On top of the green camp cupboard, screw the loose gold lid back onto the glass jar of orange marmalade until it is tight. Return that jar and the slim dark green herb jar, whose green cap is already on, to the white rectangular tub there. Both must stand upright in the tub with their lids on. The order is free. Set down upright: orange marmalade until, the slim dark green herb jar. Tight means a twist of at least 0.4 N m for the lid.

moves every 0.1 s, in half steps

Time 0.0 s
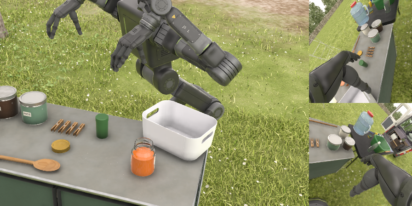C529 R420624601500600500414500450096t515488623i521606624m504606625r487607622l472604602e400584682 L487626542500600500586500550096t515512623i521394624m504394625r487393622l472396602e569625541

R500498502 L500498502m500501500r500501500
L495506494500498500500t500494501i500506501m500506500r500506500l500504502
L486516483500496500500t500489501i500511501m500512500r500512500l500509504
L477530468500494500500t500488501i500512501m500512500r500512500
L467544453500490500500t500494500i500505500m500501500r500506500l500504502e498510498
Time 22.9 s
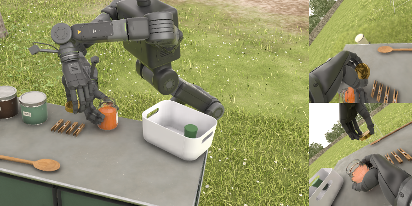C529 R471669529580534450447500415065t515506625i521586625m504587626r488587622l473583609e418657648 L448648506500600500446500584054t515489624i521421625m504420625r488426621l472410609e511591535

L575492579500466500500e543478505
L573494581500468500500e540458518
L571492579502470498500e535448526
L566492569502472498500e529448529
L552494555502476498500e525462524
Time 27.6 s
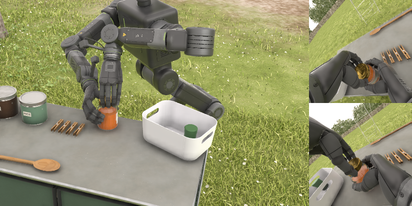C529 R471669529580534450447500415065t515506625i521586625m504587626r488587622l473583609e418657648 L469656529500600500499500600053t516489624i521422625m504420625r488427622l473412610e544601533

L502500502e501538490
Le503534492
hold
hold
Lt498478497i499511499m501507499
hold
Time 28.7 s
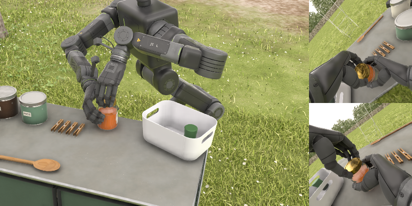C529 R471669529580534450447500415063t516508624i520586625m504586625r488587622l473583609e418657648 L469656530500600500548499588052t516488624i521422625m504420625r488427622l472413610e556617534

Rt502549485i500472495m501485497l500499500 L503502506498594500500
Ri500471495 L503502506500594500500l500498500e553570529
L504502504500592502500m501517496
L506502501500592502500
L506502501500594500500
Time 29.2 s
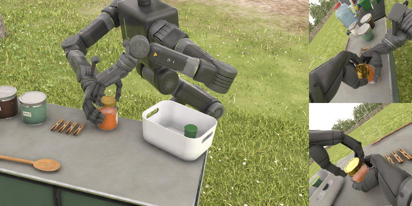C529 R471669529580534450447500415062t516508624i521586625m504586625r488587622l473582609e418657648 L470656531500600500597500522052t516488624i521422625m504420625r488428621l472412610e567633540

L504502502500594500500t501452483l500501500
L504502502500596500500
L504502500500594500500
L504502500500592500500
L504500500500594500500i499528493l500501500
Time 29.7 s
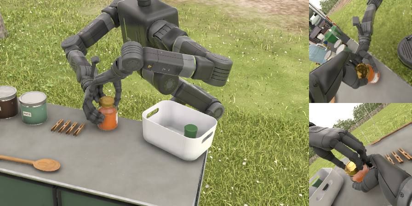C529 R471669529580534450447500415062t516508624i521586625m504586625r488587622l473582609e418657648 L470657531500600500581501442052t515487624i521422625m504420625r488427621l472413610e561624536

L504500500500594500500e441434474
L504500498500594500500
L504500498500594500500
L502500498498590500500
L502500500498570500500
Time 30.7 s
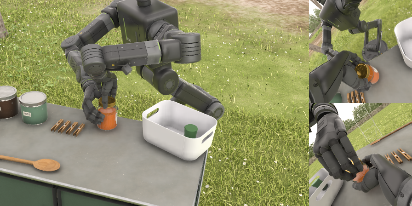C529 R470669529580534450447500415062t515508624i521586625m505586625r488587622l473582609e418657648 L471657530500600501477501403052t515487624i522422626m504420625r488427621l472414610e534604530

L502500500500538500500
L502500500498538500500
L502500502498538498500
L502500502500538498500
L502500500500538500500e474486503
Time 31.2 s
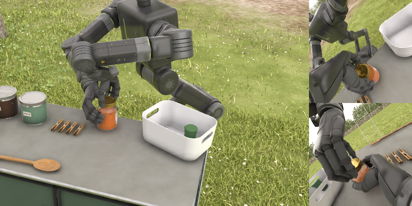C529 R470669529579534449446499416063t516508624i521585625m504586625r488586622l473582609e418658648 L471657529500600501447501415051t519488624i521422626m503421625r488429621l472414610e527602530

L502500500498538500500
L502502502498530500500
L502502502500522500500t495452483l500501500
L504502500500518498500t494452483r501503500e488490503
L504502500498516498500
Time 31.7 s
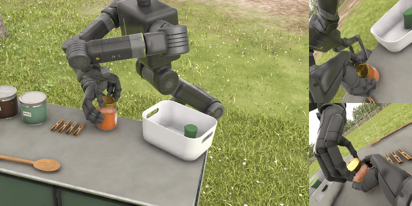C529 R470669529579534449446499416062t517508624i521584625m504586624r488586622l473582609e419658648 L471657529500600501432501427051t521487624i521422626m503422625r488430621l472415610e523599531

Rt501550485i499474496r500493500 L502502500498516500500t492452483r501502500l500501500
Rm500486499l500497501 L502502500500516500500r501501500e492488505
L504502500500516500500
R500498502500500500500 L500498502500498500500t491452483l500501500e498504498
Lm503516495r501506499
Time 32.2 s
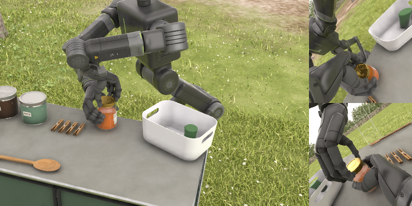C529 R470669529578534448445499417059t517509624i520582625m504584625r487585622l472582609e420659648 L470657529500600501429501429052t515488624i521422626m503421625r488427622l472417610e522597532

hold
hold
Rt499549485i500477496r501493499l502498500
R500496502500500500500
hold
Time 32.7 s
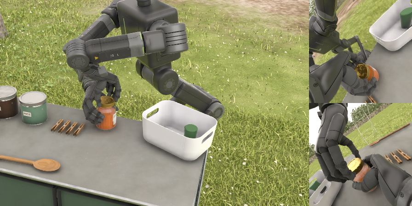C529 R470669528577535446443499418059t516509624i520582625m504584625r487585621l473583609e420660648 L470657529500600501430501429052t514488624i522423626m504421625r488427622l472417610e522597532

R502498504
hold
Rt499545488i500480497m500489498r501493500 Lt499452484i498525494m501516496r501506498
R500498504500496498500t498521497i500491499m500495499r500497500l500499500 Lt498455486i498523494m501515496
R500498504500494498500t500499500i500501500m500500501r500501500l500501500e483468494 Lt498458488i499522495m501514497
Rt500499500m500501500e483464494 Lt497460489i499521496
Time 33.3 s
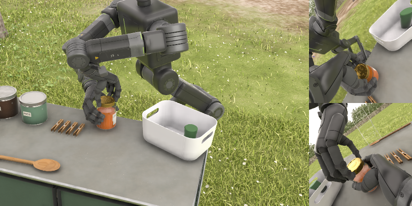C529 R471669528578534448445499417061t517507624i521582625m504584625r487586621l473584609e420659648 L470657529500600501429501429052t511488624i521423626m504420625r488426622l472417610e522598532

R498498504502496500500t500499500i500502500m500502500r500502500l500501500e489476495 Lt499461489i499520496m501514497
Rt500499500i500502500m500503500r500503500l500503500e496488496 Lt502462490i499519496m501514497r501506498
R500496504500498500500t500497500i500504500m500504500r500504500l500505500 Lt504462491i499518496m501513497
R500496504t499491499i500509500m500509500r500509500l501505500 Lt506462491
Rt498488499i500513500m500514500r500512500l501508498 Lm500513497r501506499
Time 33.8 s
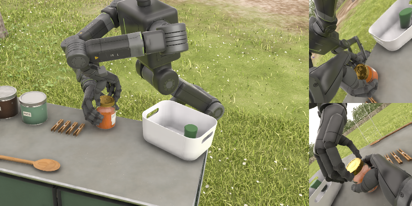C529 R470669529579534449446499416076t516500624i521590625m504592625r487594621l473590609e418657648 L470657529500600501429501430052t508489624i522424626m505420625r488425621l472417610e522598532

R480488518t499491500i500512500m500512500r500510500l500510496 L502490504t507463491i498517496
R450474538t499497501i500505500m500506500e449472534 L502478502
R427464552m500500499r500501500e433458547 L500462504500498500500t507463491
R424462558m500498500r500498500e431450554 L499448506500494500500
R435466551m500498500e447458546 L500440504500476500500
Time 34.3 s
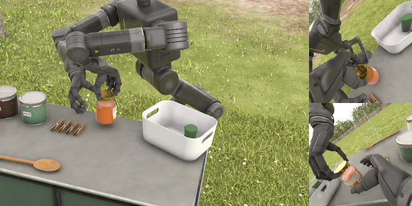C529 R454662539579534449446499416089t515495625i521598625m504599625r487600621l473599605e405650657 L470649529500600501431501427052t513489624i521423626m504420625r488426622l472417610e523595532

R454476537500500500500e465470534 L502434502500452500500
R476486521 L506432499500438500500
L510434501500434500500
L520442500500434500500
L532448497498432500500
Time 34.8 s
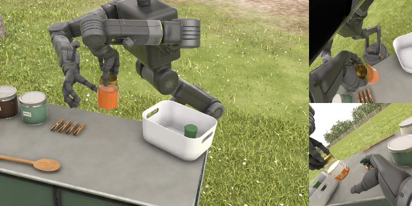C529 R450660542579534449446499416088t515495625i521598625m504598625r487599621l473599605e400646663 L473634528500600501482501402052t514489624i521423626m504420625r488426622l472417610e533593534

L544458493498432498500
L551470493500434498500t504463491i499519496r500505499
L557480492500434500500
L559488490500434500500
L559490490500432500500
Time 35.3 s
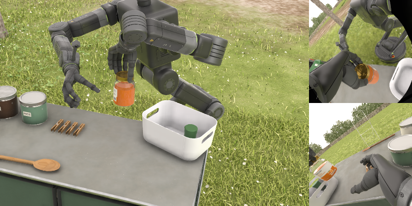C529 R450660542579534449446499416088t515495625i521598625m504598625r487599621l473599605e400646663 L488629525500600501543501410052t515489624i521423626m504421625r488427621l472417610e554606535

L557490492500432498500
L557490492500434498500
L559490492500434498500
L557492490500436498500e507588509
L553490492500438498500e520558518
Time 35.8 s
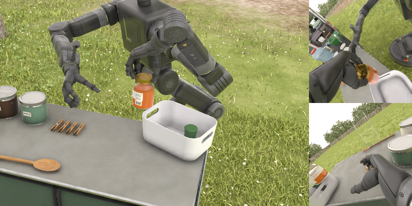C529 R450660542579534449446499416088t515495625i521598625m504598625r487599621l473599605e400646663 L503628522500600501586501450052t515489624i521423626m504421625r488427621l472417610e562634537

L553490492500438498500e533536525
L557490492500436498500e537528528
L559490490500436498500e537524530
L559492490500434498500e538522532
L553498492498438500500e538520534
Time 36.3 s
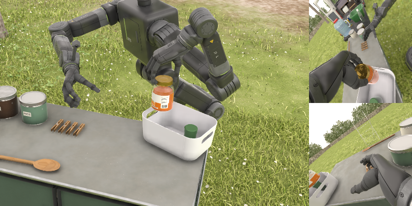C529 R450660543579534449446499416088t515495625i521598625m504598625r487599621l473599605e400645663 L518627518500600501600500508052t515489624i521423626m504421625r488427621l472417610e571642545

L540506496498448500500e536520534
L524506497500466498500e529512527
L510500501500484498500e518500514
Le504500504
hold
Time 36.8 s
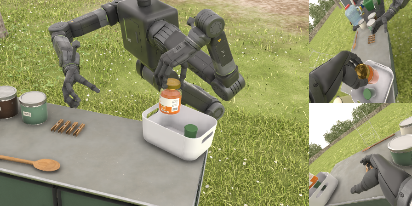C529 R450660543579534449446499416088t515495625i521598625m504598625r487599621l473599605e400646663 L522629517500600501596499529052t515489624i521423626m504421625r488427621l472417610e577644550

hold
L500496502
hold
hold
hold
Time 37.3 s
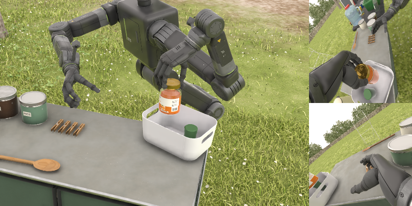C529 R450660542579534449446499416088t515495625i521598625m504598625r487599621l473599605e400646663 L522629517501600501596499529052t515489624i521423626m504421625r488427621l472417610e577644550

L500494504
hold
L500510504498500500500e511508513
L500540502e530518535
L500570502498498500500e544526556
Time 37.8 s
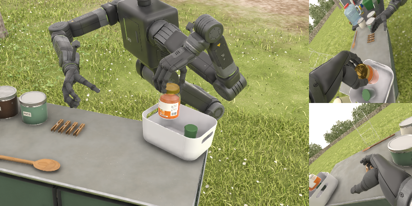C529 R450660543579534449446499416088t515495625i521598625m504598625r487599621l473599605e400645663 L522636517501600500596499529052t515489624i521423626m504421625r488427621l472417610e580645553

L500590502e543536564
L500588504e530538555
L498570504e519534542
L498546502498498500500
L500524502
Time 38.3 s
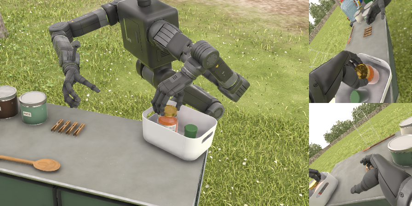C529 R450660543579534449446499416088t515495625i521598625m504598625r487599621l473599605e400646663 L522655517500600500595500530052t515489624i521423626m504421625r488427621l472417610e587654566

L500510502
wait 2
L500498504t502472495i499514498m500509498r501503499
Lt500490499i499505499m500503499r500501500
L500498502t500501500i500499500m500499500r500499500
Lt500501500i500499500r500499500l500498500
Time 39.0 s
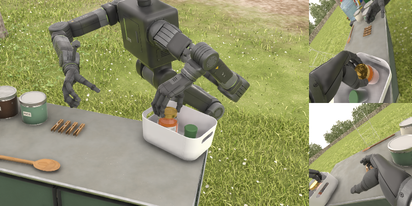C529 R450660543579534449446499416088t515495625i521598625m504598625r487599621l473599605e400646663 L522656517500600499595500530055t515490624i521422626m504420625r488427622l472417610e587655567

Lt500501500i500498500m500498500r500498500
L500494504t500501500i500498500m500497500r500497500l501499501
L500474504t501504500i500495500m500494500r500492500l501498500
L499450506t500508500i500490500m500490500r500485500l500492498
L500428518t500508500i500489500m500490500r500485500l500490497
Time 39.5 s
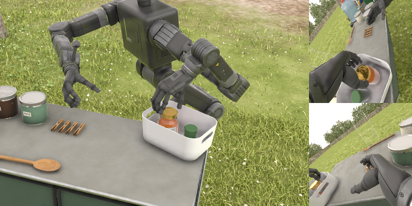C529 R450660543579534449446499416088t515495625i521598625m504598625r487599621l473599605e400646663 L522652517500600499595500530067t515496624i521416626m504413625r487417622l473414610e586653564

L500416538t500504500m500494500l499489496e493468473
L500426560m500498500l499495498e507464491
L502446574t500499500l499499500e510478503
L501464566e507492505
L501476548e507494505
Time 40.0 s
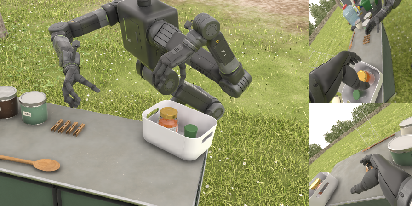C529 R450660543579534449446499416088t515495625i521598625m504598625r487599621l473599605e400646663 L522635532500600499595500530077t515499624i521408626m504407625r487408622l472406607e587647562

L501486526e507494505
Le504496504
hold
hold
hold
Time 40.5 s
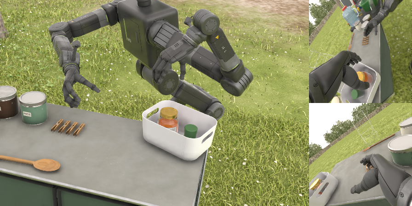C529 R450660543579534449446499416088t515495625i521598625m504598625r487599621l473599605e400646663 L522634535500600499595500530077t515499624i521408626m504407625r487408622l472406607e588645563

hold
hold
hold
hold
hold
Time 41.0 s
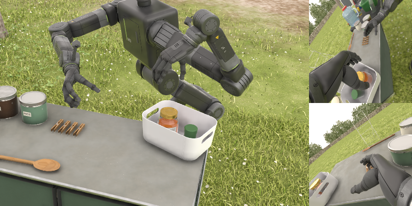C529 R450660543579534449446499416088t515495625i521598625m504598625r487599621l473599605e400646663 L522634535500600499595500530077t515499624i521408626m504407625r487408622l472406607e588645563

done
